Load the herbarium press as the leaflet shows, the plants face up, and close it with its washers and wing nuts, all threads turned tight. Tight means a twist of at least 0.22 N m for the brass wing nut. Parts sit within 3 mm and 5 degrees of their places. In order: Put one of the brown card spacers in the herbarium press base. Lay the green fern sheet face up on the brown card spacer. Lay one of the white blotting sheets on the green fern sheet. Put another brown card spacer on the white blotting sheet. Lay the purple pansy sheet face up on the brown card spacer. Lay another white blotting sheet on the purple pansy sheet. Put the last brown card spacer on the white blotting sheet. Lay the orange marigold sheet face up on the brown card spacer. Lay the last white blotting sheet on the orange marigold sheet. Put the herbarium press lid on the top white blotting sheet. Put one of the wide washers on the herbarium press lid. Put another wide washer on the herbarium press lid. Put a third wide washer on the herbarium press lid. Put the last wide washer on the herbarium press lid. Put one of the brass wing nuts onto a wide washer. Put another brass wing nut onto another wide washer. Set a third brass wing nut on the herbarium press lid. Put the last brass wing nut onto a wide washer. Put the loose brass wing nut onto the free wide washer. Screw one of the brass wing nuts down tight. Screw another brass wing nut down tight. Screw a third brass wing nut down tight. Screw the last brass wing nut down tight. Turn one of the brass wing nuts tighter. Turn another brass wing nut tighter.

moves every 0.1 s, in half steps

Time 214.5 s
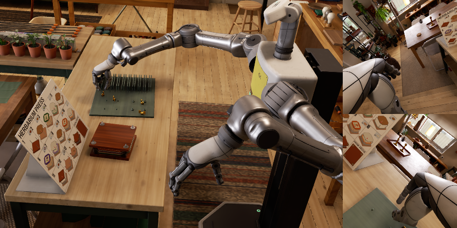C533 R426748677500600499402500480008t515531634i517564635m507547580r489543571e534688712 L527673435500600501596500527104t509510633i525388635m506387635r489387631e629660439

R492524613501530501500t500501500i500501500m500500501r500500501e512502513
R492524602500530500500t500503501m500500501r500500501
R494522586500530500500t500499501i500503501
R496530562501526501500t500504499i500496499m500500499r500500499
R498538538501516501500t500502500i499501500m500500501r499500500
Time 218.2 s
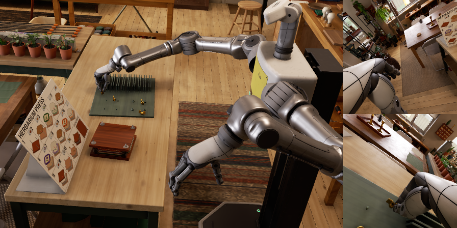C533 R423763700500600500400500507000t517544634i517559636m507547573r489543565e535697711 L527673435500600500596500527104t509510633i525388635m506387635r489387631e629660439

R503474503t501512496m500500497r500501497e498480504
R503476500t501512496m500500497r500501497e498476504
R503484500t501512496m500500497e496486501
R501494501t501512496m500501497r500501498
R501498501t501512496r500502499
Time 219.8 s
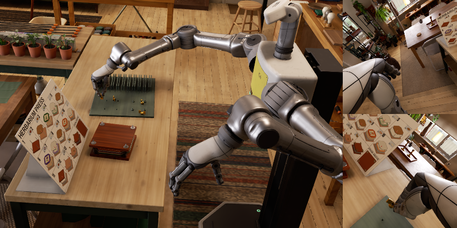C533 R427747659500600501406500465000t517544634i517559636m507549568r489547561e530688708 L527673435500600500596500527104t509510633i525388635m506387635r489387631e629659439

R519470380497470500500t501512496
R516468383497468500500t501512496
R516470386500466500500t501512496e466480452
R517472393500468500500t501512496
R516476407499470499500t501512496
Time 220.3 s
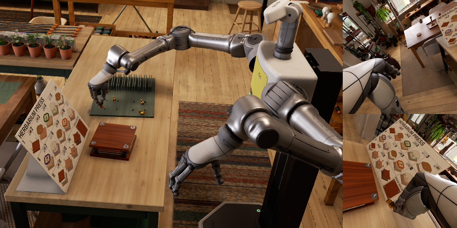C533 R432739626500600500421500439000t517544634i517559636m507549568r489547561e521685697 L527673435500600500596500527104t509510633i525388635m506387635r489387631e629659439

R512492431499474499500t501512496
R508514456499482501500t501512496
R505528479499490501500t501512496
R503530494t501512496
R503522500t501512496
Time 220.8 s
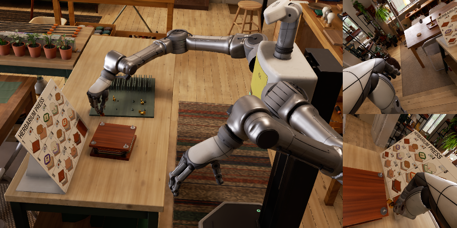C533 R433742615500600500431500427000t517544634i517559636m507549568r489547561e518687690 L527673435500600500596500527104t509510633i525388635m506387635r489387631e629659439

R503510503t501512496
Rt501512496
Rt501512496
Rt501512496
R501506501t501512496
R500514503t501512495
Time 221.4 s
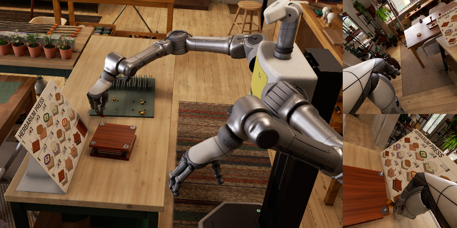C533 R433743615500600500431500428000t517544634i517559636m507549568r489547561e518688690 L527673435500600501596500527104t509510633i525388635m506387635r489387631e629659439

R500522503t501512495
R500528503500500500500t500512496
R501528501t500512496
R501522501t500512496
R503516503t500512496
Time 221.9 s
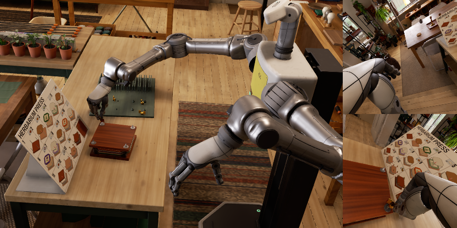C533 R433750615500600500431500428000t517544634i517559636m507549568r489547561e518692689 L527673435500600500596500527104t509510633i525388635m506387635r489387631e629659439

R503510503t500512496
R503506503t500512496
Rt500512496
Rt500512495
Rt500512495
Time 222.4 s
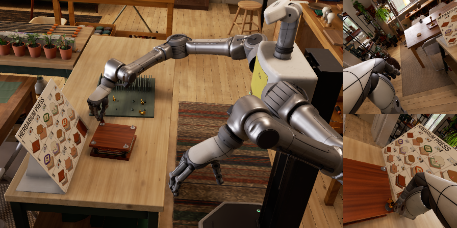C533 R433751615500600500431500428000t517544634i517559636m507549568r489547561e519693689 L527673435500600501596500527104t509510633i525388635m506387635r489387631e629659439

Rt500512496
R501502501t500512496
R501506501t500512496
R501508501t500512496
R501506501t500512496
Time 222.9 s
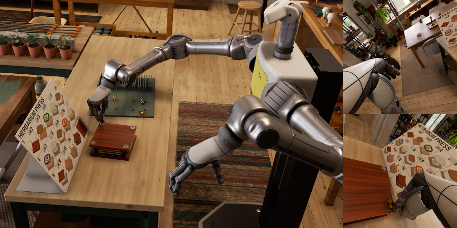C533 R433752615500600500431500428000t517544634i518558636m507549568r489547561e519693688 L527673435500600500596500527104t509510633i525388635m506387635r489387631e629659439

R503506503t500512496
R503504503t500513495
Rt500513495
Rt500512495
Rt500512496
Rt500506498i501494498
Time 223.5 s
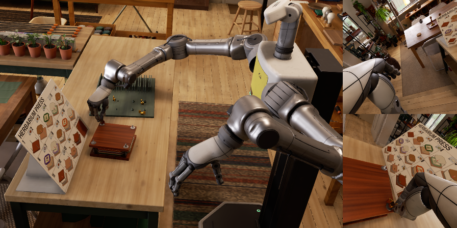C533 R433752615500600500431500428000t517544634i518558636m507549568r489547561e519693688 L527673435500600501596500527104t509510633i525388635m506387635r489387631e629659439

Rt500500501i500501500
Rt500499500
Ri500501500
Rt500500499i500501500
Rt500499500i500501500
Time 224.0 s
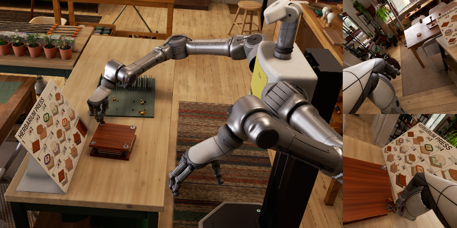C533 R433753615500600500431500428000t517542634i518560636m507549568r489547561e519693688 L527673435500600500596500527104t509510633i525388635m506387635r489387631e629659439

Rt499495500i499505500m500500501
Rt499493500i499506500m500500502r500498505
Rt499495500m500499507r500497507
Ri500502500m500499505r500497507
Rm500499507r500499505
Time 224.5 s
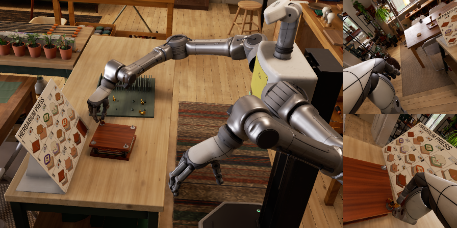C533 R433753615500600500431500428005t516536634i517566636m507547574r489543568e519693688 L527673435500600500596500527104t509510633i525388635m506387635r489387631e629659439

Rm500500506r500500504
R501496501m500500505
R501486501e496484498
R508470509500496500500m500500501e497472508
R519456523500490500500
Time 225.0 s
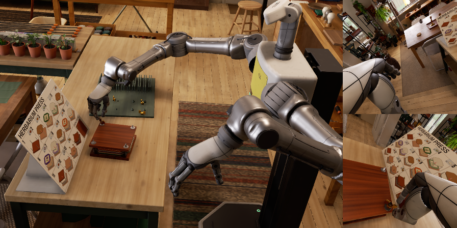C533 R433749616500600500432500427005t516535634i517566636m507547579r489543571e519690690 L527673435500600501596500527104t509510633i525388635m506387635r489387631e629660439

R538460549500482500500
R563478578500474500500
R583500595499472499500
R589518600499474499500
R590528597500474497500
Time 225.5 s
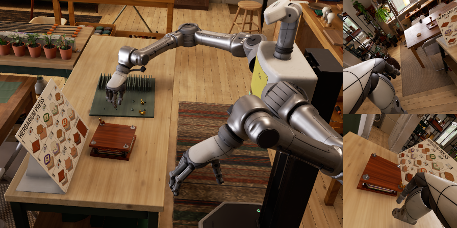C533 R453746638499600500451499413005t516535634i517566636m507547580r489543571e532686711 L527673435500600501596500527104t509510633i525388635m506387635r489387631e629660439

R587534594500474497500e569492570
R581534585500474497500e565490560
R575532575500476497500e555492547
R559534557500480497500
R539540538500484497500
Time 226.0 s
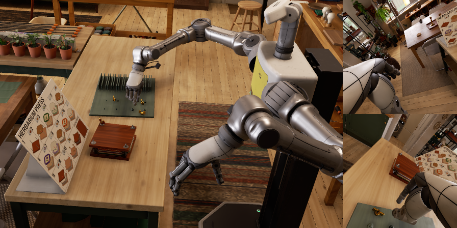C533 R471754657500600500471500404005t516535634i517566636m507547580r489543571e548685726 L527673435500600501596500527104t509510633i525388635m506387635r489387631e629659439

R522542520
R510536507
R503524503500498500500
hold
hold
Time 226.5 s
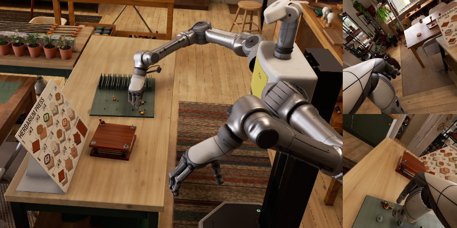C533 R473761659500600500474500404005t516535634i517566636m507547580r489543571e550689726 L527673435500600500596500527104t509510633i525388635m506387635r489387631e629659439

hold
R507506499501502501500
R510514496
R510518496500502500500
R509520497
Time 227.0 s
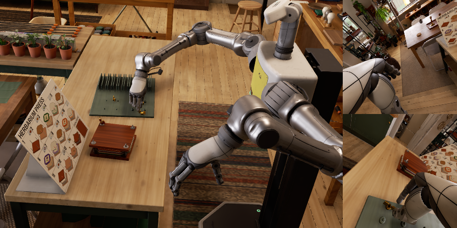C533 R474763658500600500472500404005t516535634i517566636m507547580r489543571e550689727 L527673435500600500596500527104t509510633i525388635m506387635r489387631e629659439

R507520499
R503518500
R501514501
R501510501
hold
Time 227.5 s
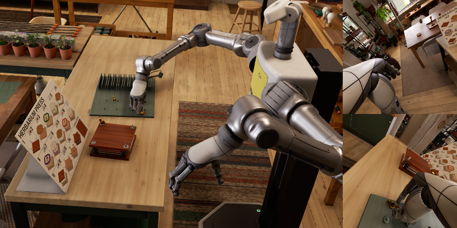C533 R475767658500600500472500404005t516535634i517566636m507547580r489543571e550692726 L527673435500600500596500527104t509510633i525388635m506387635r489387631e629659439

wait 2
Rt500504500i500495500
R501502501t501505500i500494500
Rt501505500i501494500
Rt501505500i501493500
Rt501504500
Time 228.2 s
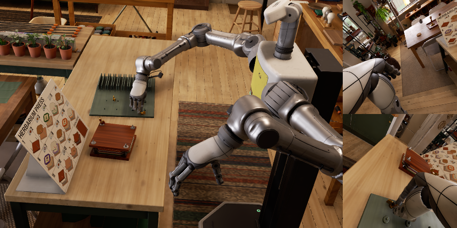C533 R475767658500600500472500404000t517541634i518559636m507547580r489543571e550692726 L527673435500600500596500527104t509510633i525388635m506387635r489387631e629659439

hold
Rt500504498i501494498
Rt501509496i502489496m500500497r500500497
Rt501513495i502486494
Rt501513495i502488495m500500496r500500497
